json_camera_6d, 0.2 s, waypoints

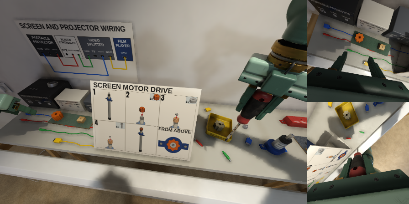R 237 20 293, -1 73 68, 77 43 -46, 32. L -521 40 481, 1 39 92, 100 2 -2, 62. Base. Camera 525, 0 -72 -69
{"right": {"position": [0.237, 0.020, 0.293], "rotation": [0.635, -0.521, 0.570, 0.772, 0.434, -0.464], "gripper": 0.032}, "left": {"position": [-0.521, 0.040, 0.481], "rotation": [0.028, -0.920, 0.390, 1.000, 0.022, -0.019], "gripper": 0.062}, "base": [0.000, 0.000, 0.000]}

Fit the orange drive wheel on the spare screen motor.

{"right": {"position": [0.237, 0.019, 0.293], "rotation": [0.635, -0.521, 0.570, 0.773, 0.434, -0.464], "gripper": 0.000}, "left": {"position": [-0.521, 0.036, 0.505], "rotation": [0.112, -0.917, 0.382, 0.993, 0.085, -0.085], "gripper": 0.062}, "base": [0.000, 0.000, 0.000]}
